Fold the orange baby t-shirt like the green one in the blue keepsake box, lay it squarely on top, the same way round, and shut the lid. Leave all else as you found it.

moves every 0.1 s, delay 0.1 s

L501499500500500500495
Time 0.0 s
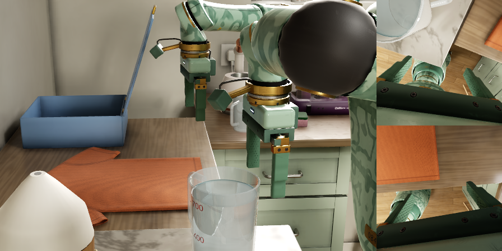C518 R505583546500600500481500598110e562536590 L531582448500600500480500598110e535516377

L500495504500501500500
R501499500 L499488510500502500493
R501499500 L497481515500502500500
L496477519500503500490
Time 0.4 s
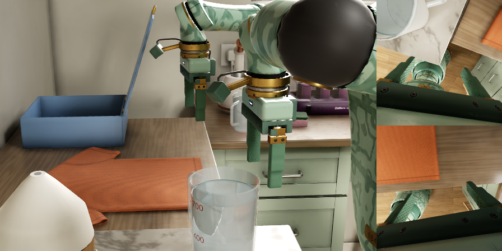C518 R505583546500600500481500598110e562536590 L531578451500600500482500598098e535514379

L494475521500504500500
L492475521500504500491
L488475520500503500500
L484477519500503500491
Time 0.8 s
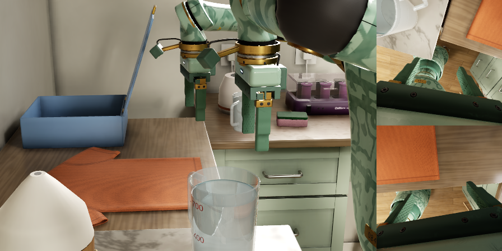C518 R505583546500600500481500598110e562536590 L528567460500600500487500599079e536508387

L477478517
L470479516501502500491
L465481514e499503522
L461483512500501501493e499506525
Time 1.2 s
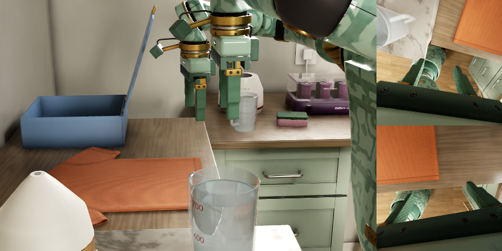C518 R505583546500600500481500598110e562536590 L516557467501600500491500600061e537505397

L458486510500501501500
L458488509500502501496
L461490506
L466493504500501502500e503513533
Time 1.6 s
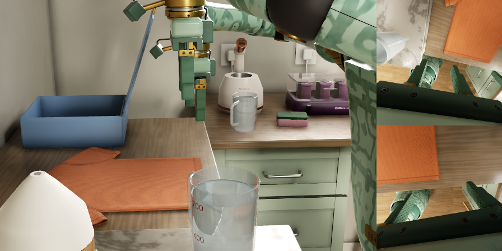C518 R505583546500600500481500598110e562536590 L500552471501600500493500600050e537508410

L477496502e503512524
Le501507509
hold
hold
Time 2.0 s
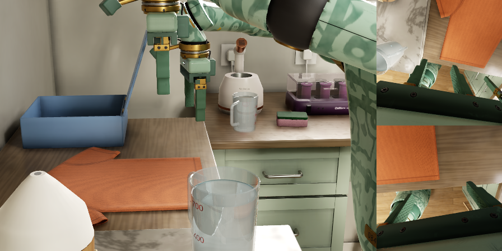C518 R505583546500600500481500598110e562536590 L490550472500600500494500600050e538512421

L500500500
L500500500
hold
R501500499
R501500498 L501499498 B500499500
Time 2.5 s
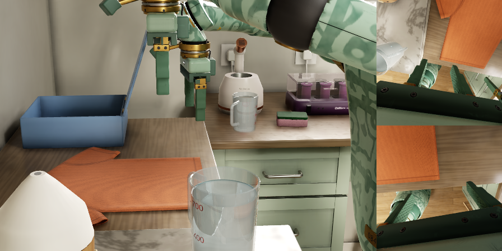C518 R505583546500600500481500598110e562536590 L490550472500600500493500600050e538513421

R501499498 L501499497 B500497500
R501499497 L501500497 B500496500
R502500496 L502500497 B500496500
R502500495 L502499494 B501495500
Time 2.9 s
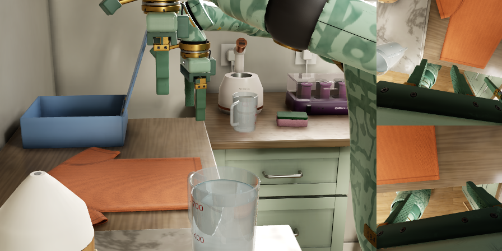C518 R505583546500600500481500598110e561537591 L490550472500600500493500600050e537512420

R502499494 L502499493 B501494500
R502499493 L502500494 B500493500
R503499493 L503500493 B500493500
R503499492 L503499492 B501492500
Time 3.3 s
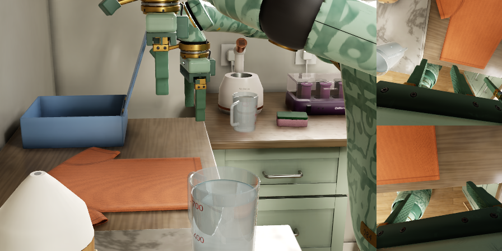C518 R505583546500600500481500598110e559538593 L490550472500600500493500600050e536512418

R502500490 L503499490 B501491500
R502501491 L503500490 B501490500
R504500491 L504500490 B501489500
R504499489 L504499490 B500488500
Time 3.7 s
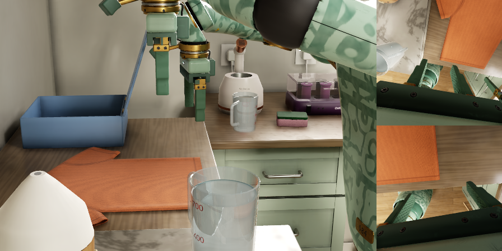C518 R505583546500600500481500598110e556540596 L490550471500600500493500600050e533511416

R504499488 L503499489 B500488500
R504500488 L504499488 B501487500
R504500488 L504499486 B501487500
R504500487 L504500487 B501486500
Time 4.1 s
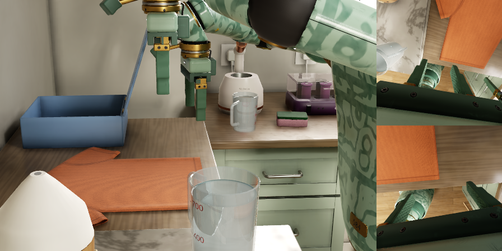C518 R505583546500600500481500598110e551543600 L490550472499600500493500600050e532511415

R504499486 L504499486 B501485500
R504500486 L504499486 B501485500
R504500486 L504500485 B501485500
R504500485 L505500485 B501485500
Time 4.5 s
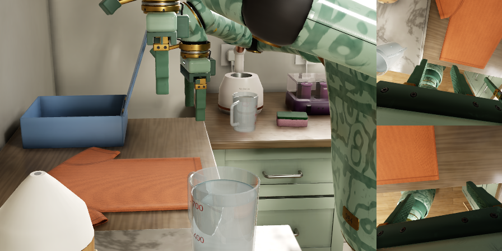C518 R505583546500600500481500598110e545546604 L490550472499600500493500600050e530510414

R505500484 L505499485 B501484500
R505499485 L505499485 B501483500
R505499485 L504499484 B501483500
R505500484 L505499484 B501483500
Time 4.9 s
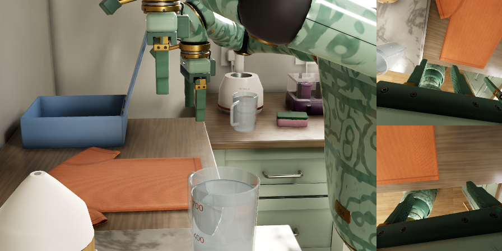C518 R505583546500600500481500598110e538548607 L490550472499600500493500600050e529510413

R504500483 L505500483 B501483500
R505499483 L505500483 B501483501
R505499484 L505500484 B501483500
R505500484 L505499484 B501483500
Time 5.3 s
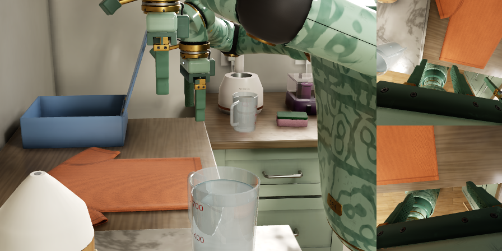C518 R505583546500600500481500598110e530550611 L490550472499600500493500600050e528509413

R505500484 L505499484 B501483500
R505499484 L504499484 B501483500
R505499484e487504488 L505500484 B502483500
R504500485 L505500484 B502483500
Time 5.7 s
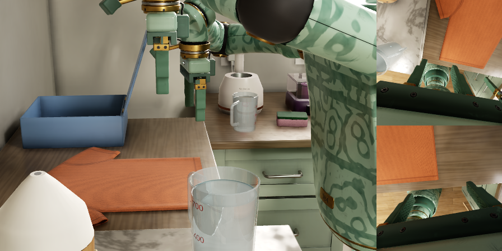C518 R505583547500600500481500598110e523550613 L490550472499600500493500600050e528509413

R504500485 L504500484 B501484500
R505499485 L505499485e503504488 B501484500
R505499484 L505499485 B501484500
R504500485 L504500486 B501485500
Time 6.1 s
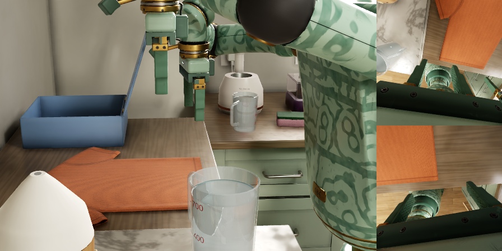C518 R505583547500600500481500598110e515551615 L490550472500600500493500600050e528510413

R504500486 L504499486 B501485500
R505499486 L505499486 B501485500
R504499487 L504499487 B501486500
R504500488 L504499487 B501487500
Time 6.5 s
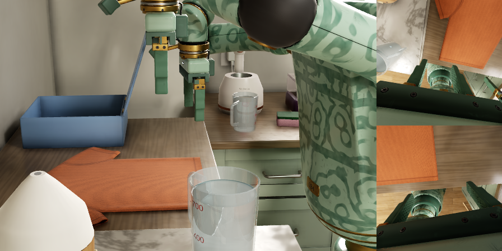C518 R504583547500600500481500598110e509551616 L490550473500600500493500600050e529511414

R504499488e492503488 L504499488 B500487500
R504499488 L504500489 B500488500
R504500490 L504499490 B501489500
R503500490 L503500489 B501489500
